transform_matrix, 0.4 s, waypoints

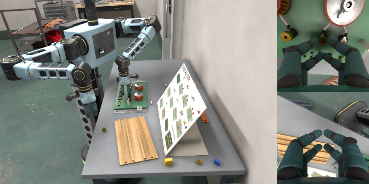R 301 -400 150, 0 0 -100, -81 59 0, 3, tips 19 -9 131, 19 9 131, -19 9 131, -19 -10 131. L 260 -39 45, 0 1 -100, 58 -82 -1, 12, tips 19 14 130, 19 -14 131, -19 -4 127, -19 5 127. Base. Camera 882 -922 713, -44 73 -53, 87 48 -6
right matrix: -0.592 -0.806 -0.004 0.301 -0.806 0.592 0.003 -0.400 0.000 0.004 -1.000 0.150; gripper: 0.003; thumb: 0.019 -0.009 0.131; index: 0.019 0.009 0.131; middle: -0.019 0.009 0.131; ring: -0.019 -0.010 0.131
left matrix: 0.816 0.578 -0.004 0.260 0.578 -0.816 0.007 -0.039 0.001 -0.008 -1.000 0.045; gripper: 0.012; thumb: 0.019 0.014 0.130; index: 0.019 -0.014 0.131; middle: -0.019 -0.004 0.127; ring: -0.019 0.005 0.127
base: 0.000 0.000 0.000

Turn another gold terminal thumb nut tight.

right matrix: -0.592 -0.806 -0.004 0.301 -0.806 0.592 0.003 -0.400 0.000 0.005 -1.000 0.150; thumb: 0.019 -0.010 0.131; index: 0.019 0.010 0.131; ring: -0.019 -0.009 0.131
left matrix: 0.955 0.295 0.001 0.258 0.295 -0.955 0.006 -0.034 0.003 -0.006 -1.000 0.045; gripper: 0.000; thumb: 0.018 -0.013 0.115; index: 0.019 0.028 0.100; middle: -0.019 0.027 0.102; ring: -0.019 -0.025 0.103
